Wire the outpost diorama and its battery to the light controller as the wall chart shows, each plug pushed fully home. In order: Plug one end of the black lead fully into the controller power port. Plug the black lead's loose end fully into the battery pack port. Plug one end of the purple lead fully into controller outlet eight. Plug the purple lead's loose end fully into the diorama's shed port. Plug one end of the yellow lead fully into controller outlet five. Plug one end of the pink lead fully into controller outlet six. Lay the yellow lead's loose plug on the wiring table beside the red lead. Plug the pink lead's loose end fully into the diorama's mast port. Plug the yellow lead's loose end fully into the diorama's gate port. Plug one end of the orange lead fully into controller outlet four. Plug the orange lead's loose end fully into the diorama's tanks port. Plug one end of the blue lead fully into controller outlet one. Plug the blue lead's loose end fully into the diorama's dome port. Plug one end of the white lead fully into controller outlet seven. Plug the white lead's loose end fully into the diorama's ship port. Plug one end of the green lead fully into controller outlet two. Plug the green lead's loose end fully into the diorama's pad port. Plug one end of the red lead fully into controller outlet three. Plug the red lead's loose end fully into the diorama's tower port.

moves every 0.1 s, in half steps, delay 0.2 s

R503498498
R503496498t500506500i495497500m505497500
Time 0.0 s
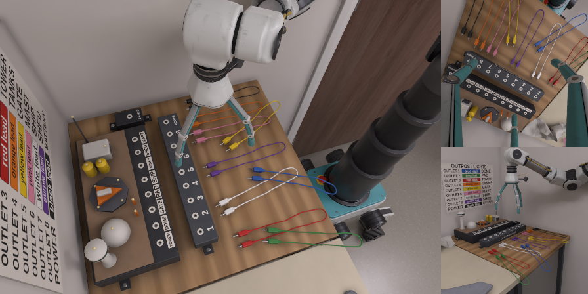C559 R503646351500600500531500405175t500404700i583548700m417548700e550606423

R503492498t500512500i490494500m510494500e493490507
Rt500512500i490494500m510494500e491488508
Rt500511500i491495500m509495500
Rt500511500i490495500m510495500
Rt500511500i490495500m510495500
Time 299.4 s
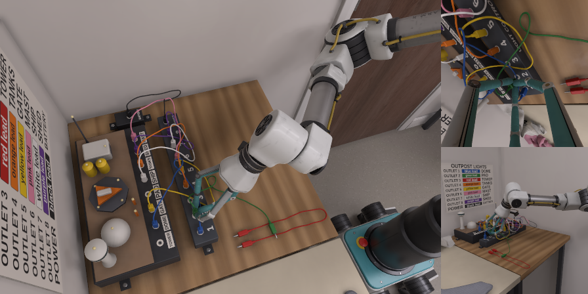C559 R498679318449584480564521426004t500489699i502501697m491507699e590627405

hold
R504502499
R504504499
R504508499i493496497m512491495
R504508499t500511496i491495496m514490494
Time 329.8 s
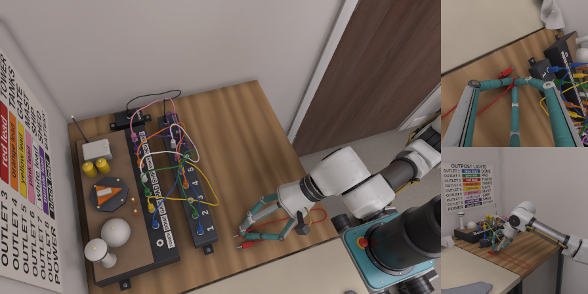C559 R527691309440577479434468569005t500489699i504502698m491507700e650664356

R502458499t500506498m507492496
R502470499
R502484499
Ri499500499m506491496
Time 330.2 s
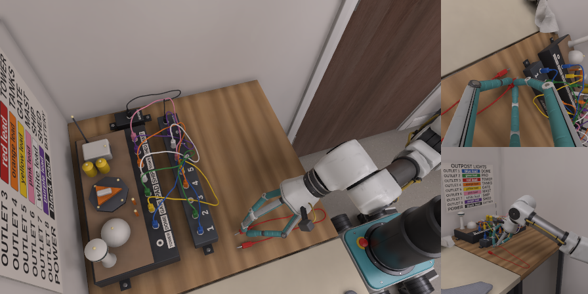C559 R527684309440577479434468568005t500489699i503502699m491507700e648663354

hold
hold
hold
R502468499t500509497i496498499m510488495e485498503
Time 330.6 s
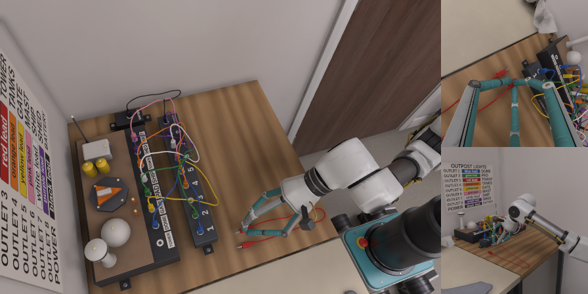C559 R527683309440577479434468568005t500489699i503502698m491507699e648663354

R502440499503498501500t500510496m511487494
R498416501509490503500
R496416501521478506500m512487494
R491438504538458511500
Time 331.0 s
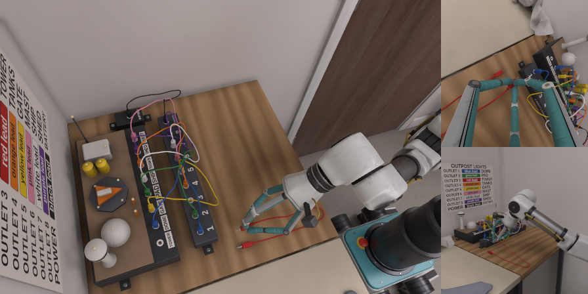C559 R527677309440577479434467568004t500489699i503502698m490506699e646663354

R484466506555440514500
R482490509568426515500
R479496509575416515500e406474604
R478498510579410515500t500511496i498499499
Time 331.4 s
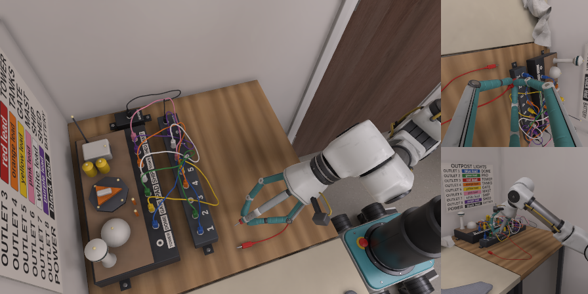C559 R525667310440578482422449536004t500489699i503501698m490506699e634661359

R479498512581410513500m513486493
R479498512582408511500m512486493
R479496509580408509500
R478496510581408506500m513485493
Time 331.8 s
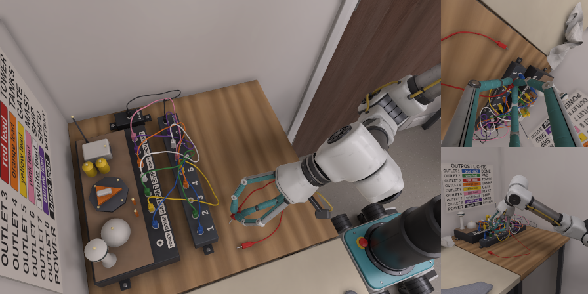C559 R521667312441580488425440473004t500489699i503502698m491506699e618656377

R479496509580408505500i498499500m512486494
R479496509580408502500
R479500509579408500500
R479506509575414498500
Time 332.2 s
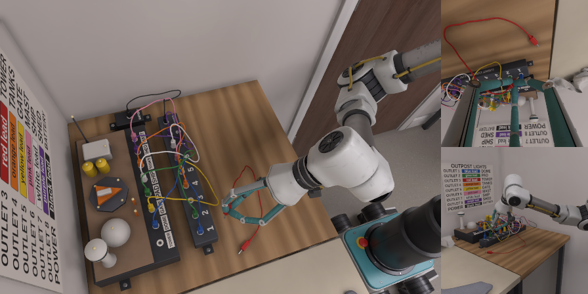C559 R516667314441581497468473409004t500489699i503502698m491506699e602645389

R482516509567422496500
R486528507553438496500
R491538504536456496500
R497538502519476497500
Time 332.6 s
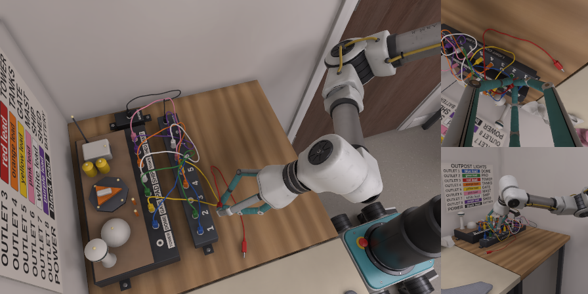C559 R512670317442581504518518403004t500489699i503502698m490506699e590633394

R501530502
R498528508503496501500
R493528519
R489522534t499511496m513486493
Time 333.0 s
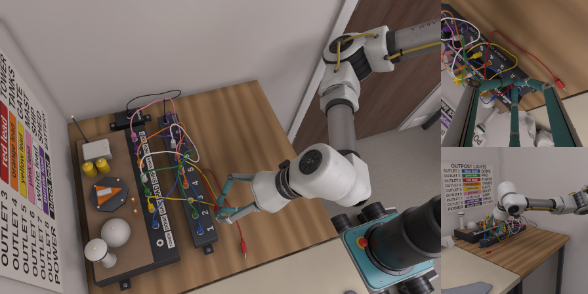C559 R511676318443582505533529410004t500489699i503502698m490506699e589630396

R485514546
R483504554
R483500557
R481498561
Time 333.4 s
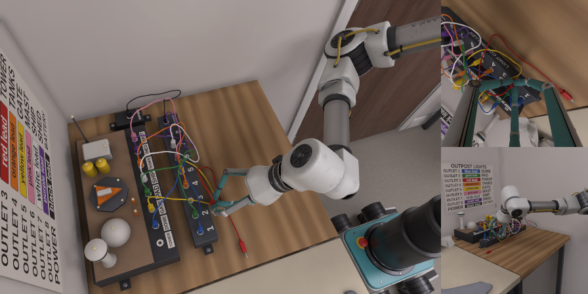C559 R509680323443582505533529410004t500489699i503502698m491506699e590630400

R482496560
R484494556
R487490545
R491480530
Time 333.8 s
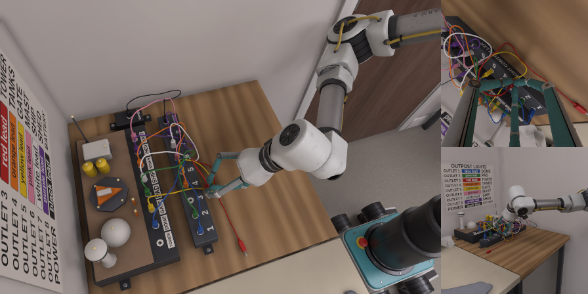C559 R505681334443582505533529410004t500489699i503502698m491506699e592627408

R494470513
R493458497
R491454482
R486460464
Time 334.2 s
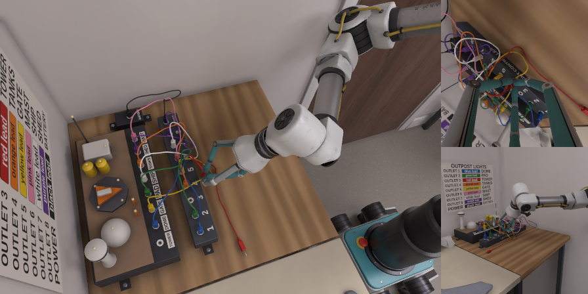C559 R503677340443582505534529410004t500489699i503502698m491506699e593624413

R481470450
R475484445
R475496447
R478508459
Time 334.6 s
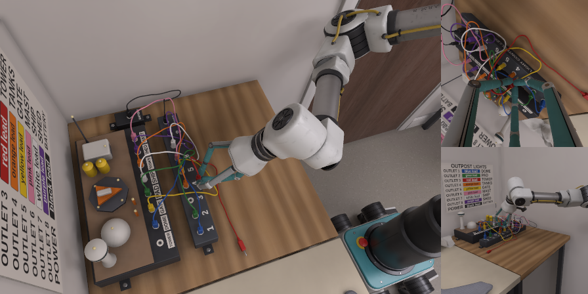C559 R500671334443582505533529410004t500489699i503502698m491506699e589623408

R484514472
R493518486
R499516491
R503510498
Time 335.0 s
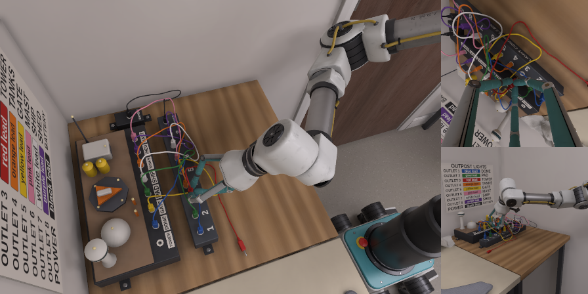C559 R495673327443582505533529410004t500489699i503502698m491506699e586624400

hold
R503500501t500509497i492495496m513492495
R502498499
hold
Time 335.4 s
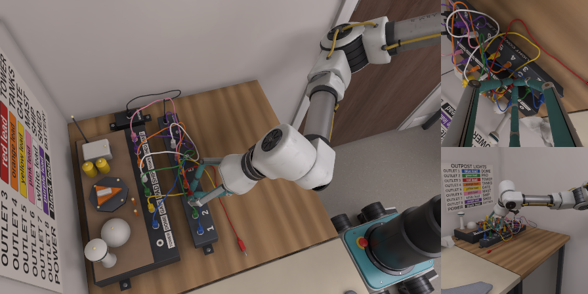C559 R495675327443582505533529410004t500489699i503502698m491506699e586625399

hold
R502500499497500499500
R503504501494500499500
R501510502
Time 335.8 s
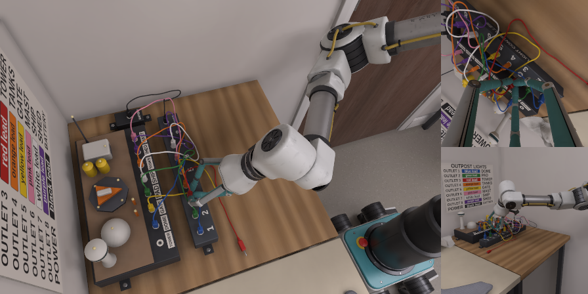C559 R495675327443582505533529410003t500489699i502501698m491507699e586625399

R503512501
R502510499
R503508498
R502506499
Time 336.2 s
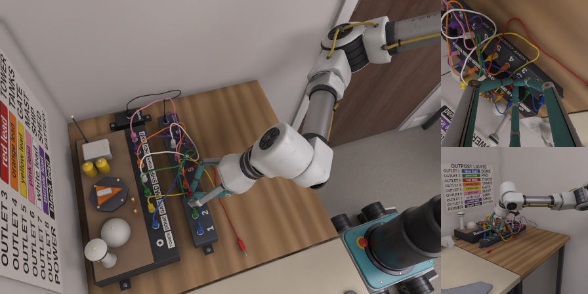C559 R495677327443582503534527410003t500489699i502501698m491507699e587626400

R503506498
hold
hold
hold
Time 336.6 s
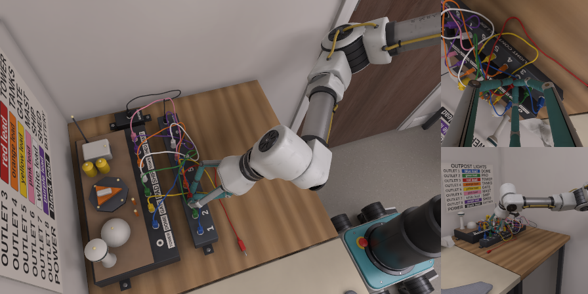C559 R495679327443582503534527410003t500489699i502501698m491507699e587626400

R501502502497500499500
R502504503493500497500
R502506503
R503508501t500510497i491495496m514490494
